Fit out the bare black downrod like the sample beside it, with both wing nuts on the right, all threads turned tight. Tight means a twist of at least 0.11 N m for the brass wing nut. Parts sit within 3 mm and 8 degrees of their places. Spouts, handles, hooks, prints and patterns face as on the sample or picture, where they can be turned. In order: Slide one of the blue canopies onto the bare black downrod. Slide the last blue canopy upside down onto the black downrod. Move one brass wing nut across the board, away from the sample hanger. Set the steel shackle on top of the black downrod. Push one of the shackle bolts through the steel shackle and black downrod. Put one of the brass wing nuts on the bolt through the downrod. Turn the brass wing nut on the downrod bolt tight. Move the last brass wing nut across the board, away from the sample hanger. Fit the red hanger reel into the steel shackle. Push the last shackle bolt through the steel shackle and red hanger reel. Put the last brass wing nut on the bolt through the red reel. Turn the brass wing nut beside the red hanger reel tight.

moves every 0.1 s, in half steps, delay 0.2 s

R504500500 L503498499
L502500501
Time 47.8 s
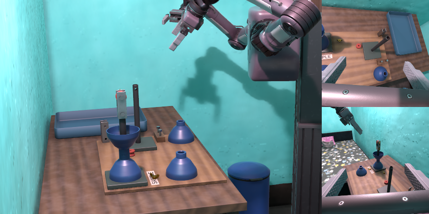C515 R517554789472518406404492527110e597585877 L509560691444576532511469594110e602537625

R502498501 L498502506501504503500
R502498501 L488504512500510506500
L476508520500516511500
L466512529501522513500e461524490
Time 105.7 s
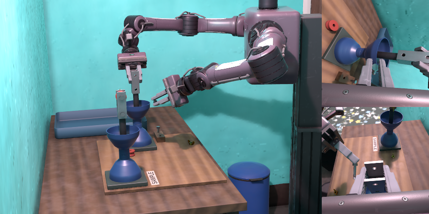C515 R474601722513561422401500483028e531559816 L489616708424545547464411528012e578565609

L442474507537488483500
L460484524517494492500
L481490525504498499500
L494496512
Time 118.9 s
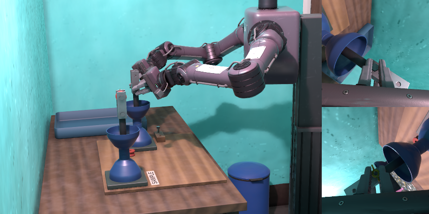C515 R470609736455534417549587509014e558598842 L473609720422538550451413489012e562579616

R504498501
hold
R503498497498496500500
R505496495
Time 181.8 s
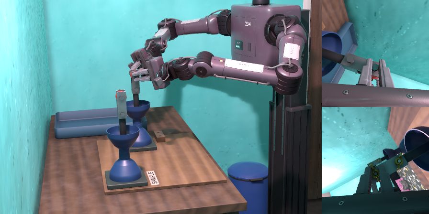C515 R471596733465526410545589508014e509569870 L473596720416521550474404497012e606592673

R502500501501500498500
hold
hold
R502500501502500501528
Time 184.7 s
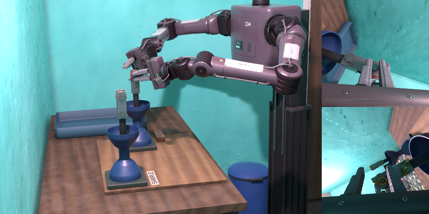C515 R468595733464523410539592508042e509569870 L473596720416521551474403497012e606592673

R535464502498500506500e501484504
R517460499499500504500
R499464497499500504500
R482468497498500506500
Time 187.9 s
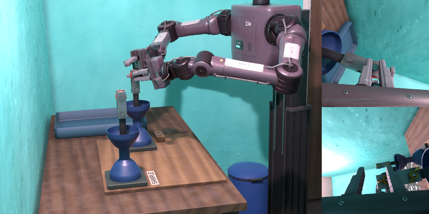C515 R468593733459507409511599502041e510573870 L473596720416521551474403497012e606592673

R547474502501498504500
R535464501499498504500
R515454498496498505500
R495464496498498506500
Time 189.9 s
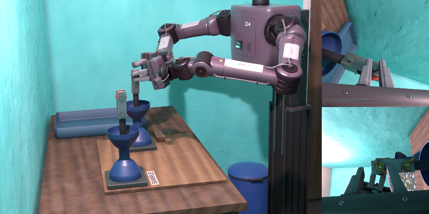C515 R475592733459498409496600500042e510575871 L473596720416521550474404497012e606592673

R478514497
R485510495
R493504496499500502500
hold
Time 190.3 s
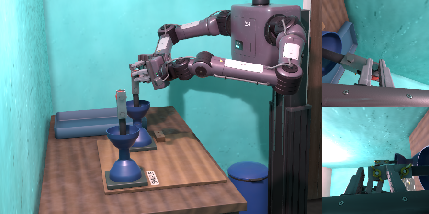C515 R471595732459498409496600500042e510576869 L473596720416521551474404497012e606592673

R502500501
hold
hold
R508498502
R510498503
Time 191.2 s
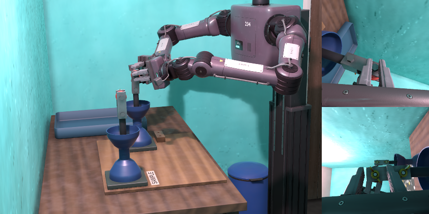C515 R471595732459498409495600500042e510577869 L473596720416521550474403497012e606592673

R504498501500500500460
R502498501500500500460
hold
R504498501500500500460
R504498501
hold
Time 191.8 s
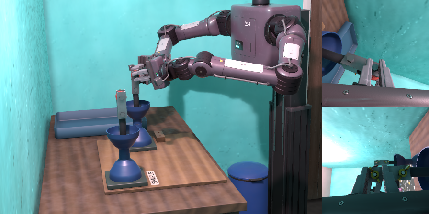C515 R471595732459498409495600500014e510577869 L473596720416521550474404497012e606592673

hold
R504502501500500492500
R504502501503500478500
R504502501504500468500
R504502501504500466500e497478503
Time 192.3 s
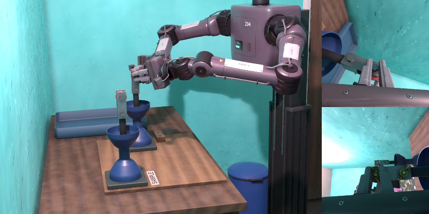C515 R471595732459500409500600500014e510576869 L473596720416521550474403497012e606592673

R504502501504500466500
R504502501504500466500
R504502501504500468500
R504502501503500471500
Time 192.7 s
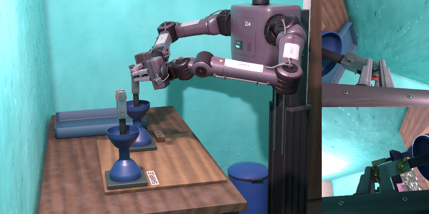C515 R471596732461513409526597503014e510572870 L473596720416521551474404497012e606592673

R506502502503500471500
R506502500501500471500
R506500500500500479500
hold
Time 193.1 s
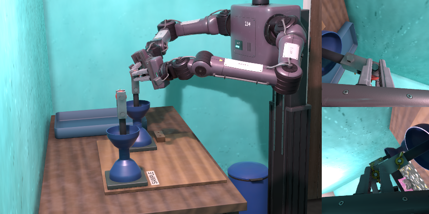C515 R471596732464523410545589505014e509570870 L473596720416521551473404496013e605592673

R506500500499498496500
hold
hold
R502500501501494498500 L504500501499494502500
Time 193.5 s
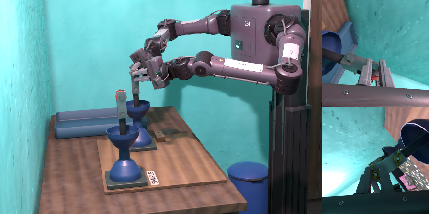C515 R471596732466525410550586505014e509570870 L473596721416521551473404496013e606592673

R500500500501488498500 L504498501499490502500
R500500500501488498500 L504498501499490502500
R500500500501490498500 L504498501499492502500
hold
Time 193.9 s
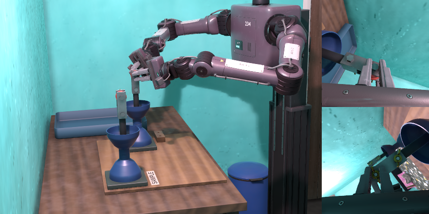C515 R471596732471525408551586508014e509570870 L473596721414521546474404495013e607592673

L504498501500498500500
hold
hold
R502500501500500500529 L502498501499500502514
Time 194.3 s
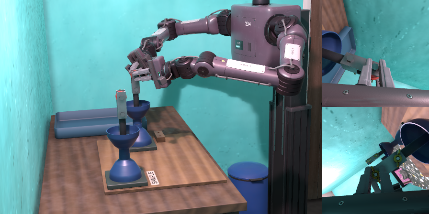C515 R471596732474526407551586509014e509570870 L473596721412521543474404494013e607593673

hold
hold
hold
hold
hold
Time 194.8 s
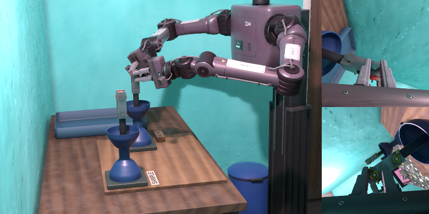C515 R471597732474526407551586510038e509570870 L473596720412521543474403494027e607593673

R503494505 L506498500
R508490521 L521494492
R513486540 L541488483
R521480561 L560484475
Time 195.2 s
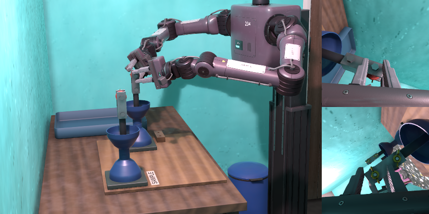C515 R471596734474526407551586510043e510569872 L475595719412521543475403495027e609592672

R524476577 L573482468
R524478579 L575482467
R522480572 L568482469e567458485
R514484555 L552488474
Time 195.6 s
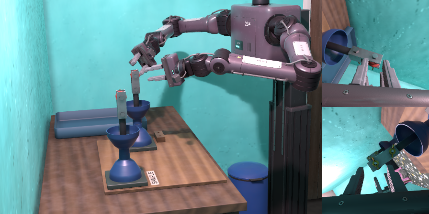C515 R476592749474526407551586509043e518567886 L490592713412521543475403495027e625586668

R510490536 L534492483
R505496516 L515496492
L505498497
hold
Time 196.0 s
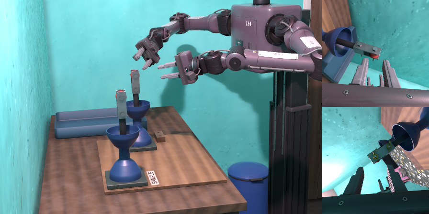C515 R478589758474526407551586509043e524565893 L498590709412521543475403495027e634580667

hold
R503498503
hold
hold
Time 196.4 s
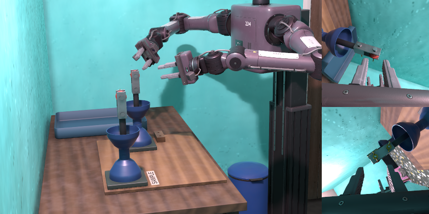C515 R478589758474526407551586510043e524565893 L498590708412521543475403494027e634580667

hold
hold
hold
hold
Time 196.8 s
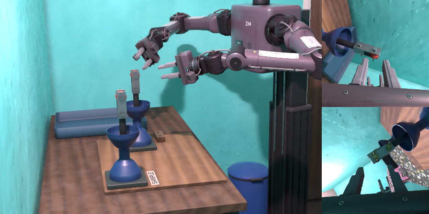C515 R478589758474526407551586510043e524565893 L498590708412521543475403495027e634580667

hold
hold
hold
hold
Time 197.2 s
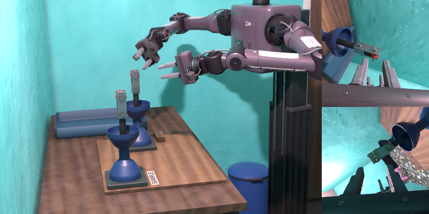C515 R478589758474526407551586510043e524565893 L498590708412521543475403495027e634580667

done
